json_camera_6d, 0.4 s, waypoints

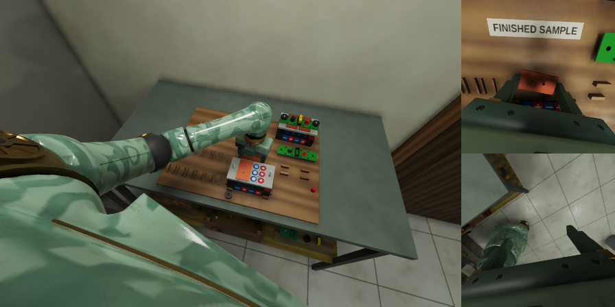R 526 310 347, 0 58 82, 84 44 -31, 110. L 75 20 703, 0 57 82, 90 35 -25, 71. Base. Head 32 55. Camera 608, 0 -58 -82
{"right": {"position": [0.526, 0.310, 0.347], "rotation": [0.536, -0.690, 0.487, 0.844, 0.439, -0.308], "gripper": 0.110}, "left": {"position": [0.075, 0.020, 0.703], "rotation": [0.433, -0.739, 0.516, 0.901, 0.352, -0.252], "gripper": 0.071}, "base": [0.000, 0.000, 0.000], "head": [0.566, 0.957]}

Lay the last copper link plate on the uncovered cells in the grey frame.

{"right": {"position": [0.526, 0.310, 0.347], "rotation": [0.536, -0.690, 0.487, 0.844, 0.439, -0.308], "gripper": 0.110}, "left": {"position": [0.075, 0.010, 0.690], "rotation": [0.433, -0.739, 0.516, 0.902, 0.351, -0.253], "gripper": 0.061}, "base": [0.000, 0.000, 0.000], "head": [0.566, 0.957]}
